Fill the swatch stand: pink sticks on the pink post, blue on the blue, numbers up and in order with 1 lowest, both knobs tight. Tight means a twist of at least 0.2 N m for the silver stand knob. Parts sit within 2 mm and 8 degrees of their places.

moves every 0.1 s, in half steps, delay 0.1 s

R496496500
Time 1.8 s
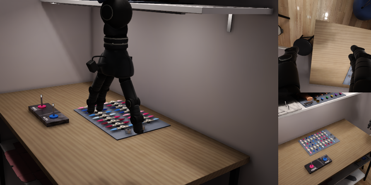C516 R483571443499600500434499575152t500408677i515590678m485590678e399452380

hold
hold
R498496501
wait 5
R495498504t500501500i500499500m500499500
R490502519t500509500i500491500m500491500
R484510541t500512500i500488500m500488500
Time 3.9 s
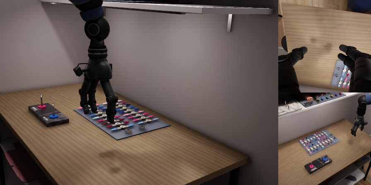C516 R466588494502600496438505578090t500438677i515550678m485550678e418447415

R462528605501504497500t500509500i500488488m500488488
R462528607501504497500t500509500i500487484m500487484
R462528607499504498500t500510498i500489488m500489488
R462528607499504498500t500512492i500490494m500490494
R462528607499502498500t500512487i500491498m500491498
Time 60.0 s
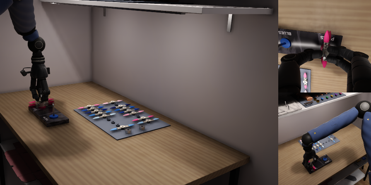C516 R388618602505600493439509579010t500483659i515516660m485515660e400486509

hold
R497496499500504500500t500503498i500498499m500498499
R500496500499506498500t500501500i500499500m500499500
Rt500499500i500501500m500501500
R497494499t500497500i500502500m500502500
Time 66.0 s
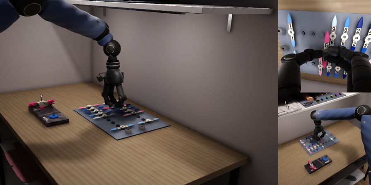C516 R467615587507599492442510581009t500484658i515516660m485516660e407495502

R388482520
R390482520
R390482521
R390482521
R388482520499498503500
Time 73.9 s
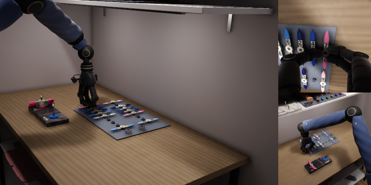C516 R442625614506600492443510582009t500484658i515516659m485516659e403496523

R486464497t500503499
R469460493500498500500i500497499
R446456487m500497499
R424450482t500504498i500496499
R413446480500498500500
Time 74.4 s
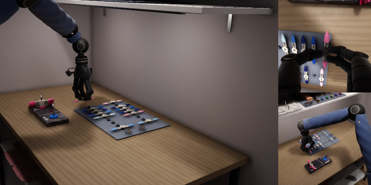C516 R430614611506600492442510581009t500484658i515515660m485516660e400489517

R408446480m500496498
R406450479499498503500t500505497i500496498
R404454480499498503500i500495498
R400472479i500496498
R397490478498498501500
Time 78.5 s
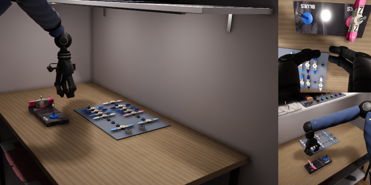C516 R424612600504600493441508581021t500478659i515521660m485521660e402488502

R604528492
R606526491
R606522491504500499500
R606514491
R608506490
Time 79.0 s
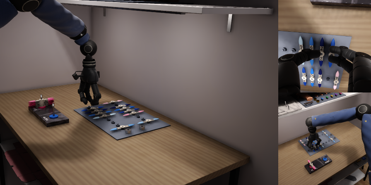C516 R454619598502600495442506581021t500478659i515521660m485521660e407495506

R609500492501500497500
R609500492
R609500492502500499500
R607502493
R602504492
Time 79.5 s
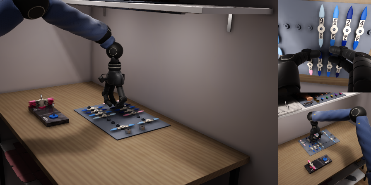C516 R481620596501600496442504581021t500478659i515521660m485521660e408502516

R594508493503500497500
R571514494
R545518495501500497500
R521516498
R504514500
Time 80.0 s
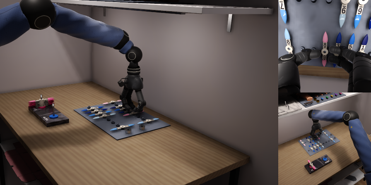C516 R498625595502600496442504581021t500478659i515521660m485521660e410510526

hold
hold
hold
hold
R497500497t500505500i500495500m500495500
R497504497500498500500
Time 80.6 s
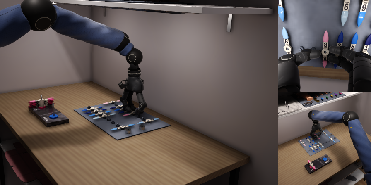C516 R497626595502600497442504581019t500478659i515520660m485520660e411511525

Rt500505500i500495500m500495500
Rt500501500i500499500m500499500
Rt500500499i500498499m500499499
Rt500501499i500498499m500498499
hold
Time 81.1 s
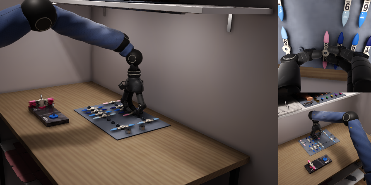C516 R497627595502600496441504581011t500482658i515516660m485516660e411511525

Ri500498499
R497492499t500502499
R497486499i500497499m500498499
R497476499t500503499m500497499
R495470498
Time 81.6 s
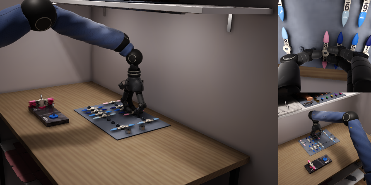C516 R497626595502600496441504581010t500483658i515515660m485515659e410510525

R480468499t500504498i500496498
R460470501m500497499
R431472504
R407476504t500505498m500496499
R393476505
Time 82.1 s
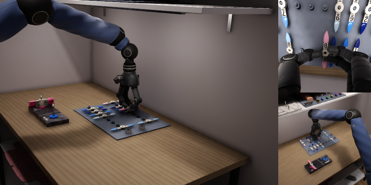C516 R485619596503600497441504581010t500483658i515515660m485515660e408502517

R389478507t500505497i500495498m500496498
R389478507t500506497m500495498
R389480507i500494498
R389478507501498502500
R387478508
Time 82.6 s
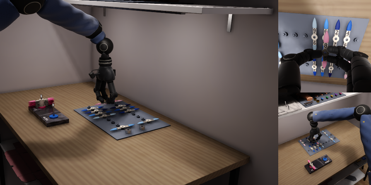C516 R459615597503600497441505581009t500483658i515515660m485515660e406494504

R387478508t500505497i500495497
R389478507i500496498m500496498
R387478508499498503500t500504498
R387478508
R387478508
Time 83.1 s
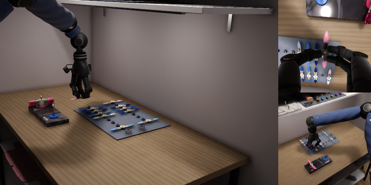C516 R431609599504600497440505580009t500483659i515515661m485515660e403489498

R389478507m500497498
R387480508
R387482508499498503500
R391490506
R400500507
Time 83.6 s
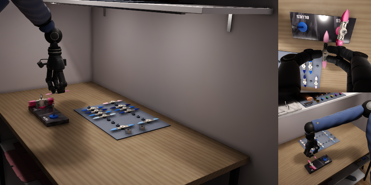C516 R399605601504600497439505579009t500483659i515515661m485515660e399483499

R424510504
R449514503
R475510501
hold
hold
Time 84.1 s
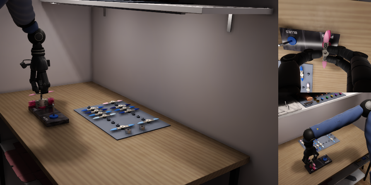C516 R388608602503600496439505579009t500483659i515515661m485515660e398483502

hold
R496498500
R496502500
R497508499
R497512499
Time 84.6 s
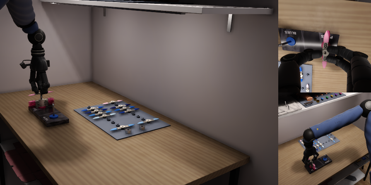C516 R388608602503600496439504579009t500483659i515515661m485515660e399484502

hold
hold
hold
hold
R499500498
R499506498
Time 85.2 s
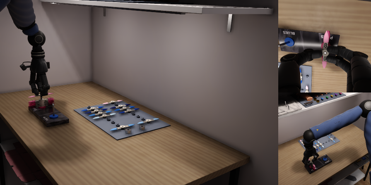C516 R388610602503600496439504579009t500483659i515515661m485515660e399484502

R497516499
R497522499
R497516499
hold
hold
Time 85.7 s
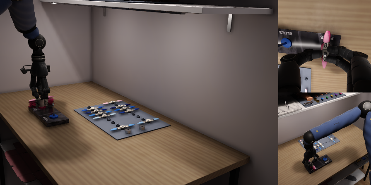C516 R388614602502600496439505579009t500483659i515515660m485515660e400486504

R497496499
Rt500503499i500497499
R497496499500504500500t500501500i500499500m500499500
R497496499500506500500t500499500i500501500m500501500
Rt500498500i500503500m500503500
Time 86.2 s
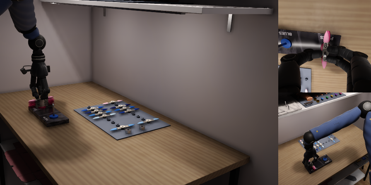C516 R388614602502600496441504581010t500482659i515515661m485515660e400486504

R497494499t500496500i500504500m500504500
R497478499t500495500i500506500m500505500
R503460501m500504500
R523452508
R545460517
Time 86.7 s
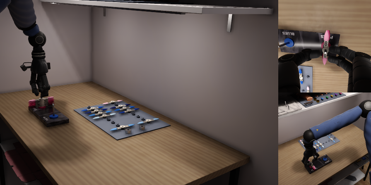C516 R390608603502600497441504581021t500477659i515521661m485521660e399484502

R573484527
R593504535
R600516536
R598518537
R598520537500502496500
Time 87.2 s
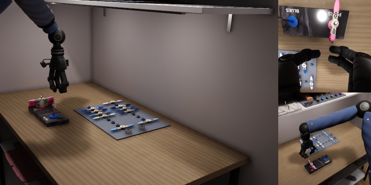C516 R415610613501600496441504581021t500477659i515521661m485521660e399486510

R598520537
R600520536
R600520536
R598518537
R598520537
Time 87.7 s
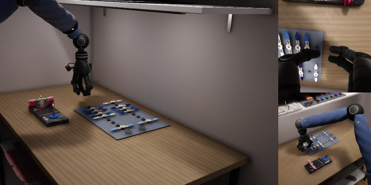C516 R439615622502600495442505581021t500477659i515521661m485521660e399492525

R601520538499500496500
R599520539
R592520537
R585522531
R564524522
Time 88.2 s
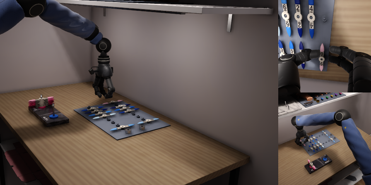C516 R464621631502600494442506581021t500477659i515521661m485521660e398503546

R541522516
R518518508
R504514500
R499506498
hold
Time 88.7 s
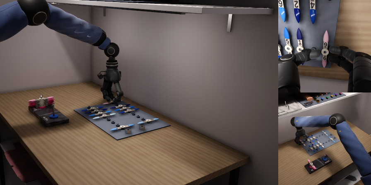C516 R470626634503600495442506581021t500477659i515521661m485521660e398509550

hold
hold
R497500497t500507500i500494500m500495500
R497502497
Rm500495500
Rt500500499i500499499m500499499
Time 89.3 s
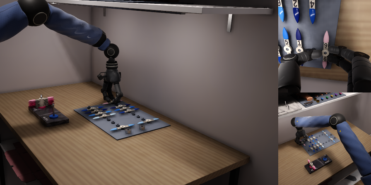C516 R470627634503600495442506581011t500483659i515517661m485517660e399509550

R497496499t500501498i500498498m500498499
hold
Rt500503499i500497499m500498499
Rm500498499
R497490499t500503499m500497499
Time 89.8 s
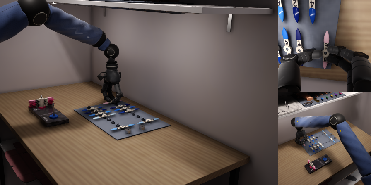C516 R470627634503600495442506581009t500484658i515515660m485516660e399509550

R497486499i500497499
R497478499t500504498
R495472498
R482466492i500497499m500497499
R464466484
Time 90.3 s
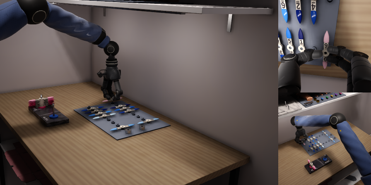C516 R469622633503600495442506581009t500484658i515515660m485516660e398506549

R433468472
R412470466
R397468461
R396470459501498502500t500505498i500496498m500496498
R394470460i500495498
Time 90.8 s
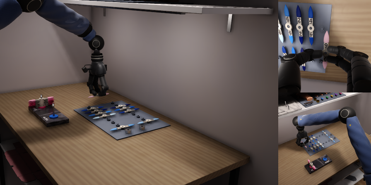C516 R447615625504600496441506581009t500484658i515515660m485516660e398493530

R394472460499498503500t500505497m500495498
R392470461t500506497
R394470460t500505497
R394470460498498501500m500496498
R392470461i500496498
